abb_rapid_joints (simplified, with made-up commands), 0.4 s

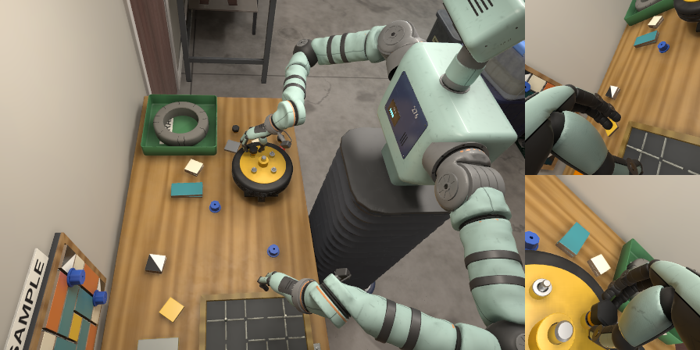R joints 47 41 -65 116 59 -113 124, 426 -114 1007, -1 -1 -100, 98 -19 -1, 29, tips 12 19 104, 20 62 105, 6 60 105. L joints 9 89 -18 113 106 -53 3, 399 377 1102, 0 0 -100, -83 56 1, 47, tips 13 -9 105, 20 -69 106, 6 -69 105. Torso joints 408. Base. Camera 522 587 1898, -11 -55 -83, -99 6 9
T_ROB_R: MoveAbsJ [47.3,40.5,-64.5,116.0,59.2,-112.7,124.3], v10, fine, tool0;
T_ROB_R: g_MoveTo 28.9;
T_ROB_R: Set_thumb [12.3,19.4,104.3];
T_ROB_R: Set_index [20.3,61.6,105.3];
T_ROB_R: Set_middle [5.7,60.4,105.4];
T_ROB_L: MoveAbsJ [9.5,89.5,-17.6,113.4,106.5,-53.1,3.3], v10, fine, tool0;
T_ROB_L: g_MoveTo 46.8;
T_ROB_L: Set_thumb [12.8,-9.4,104.6];
T_ROB_L: Set_index [20.0,-68.6,105.8];
T_ROB_L: Set_middle [5.7,-69.0,105.3];
Set_torso [407.9];
Set_base [0.0,0.0,0.0];

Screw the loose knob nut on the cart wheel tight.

T_ROB_R: MoveAbsJ [52.9,55.5,-70.7,114.1,60.6,-57.6,54.2], v150, fine, tool0;
T_ROB_R: g_MoveTo 30.6;
T_ROB_R: Set_thumb [12.1,17.9,104.3];
T_ROB_R: Set_index [20.3,61.2,105.3];
T_ROB_R: Set_middle [5.7,61.0,105.4];
T_ROB_L: MoveAbsJ [9.5,89.5,-17.6,113.2,106.7,-53.2,3.1], v10, fine, tool0;
T_ROB_L: g_MoveTo 46.9;
T_ROB_L: Set_thumb [12.9,-9.5,104.6];
T_ROB_L: Set_index [20.0,-68.4,105.8];
T_ROB_L: Set_middle [5.4,-68.3,105.1];
Set_base [0.0,0.1,0.0];
